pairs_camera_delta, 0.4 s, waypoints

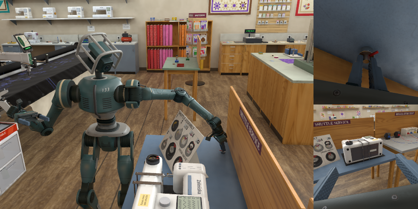R -641 90 1388, 87 22 -44, -48 13 -87, 110. L 441 293 1711, 34 86 38, -21 -32 92, 13. Base. Camera 894, -2 -94 -34

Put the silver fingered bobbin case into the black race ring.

L: position x=+0 y=-4 z=-1 grip=-13
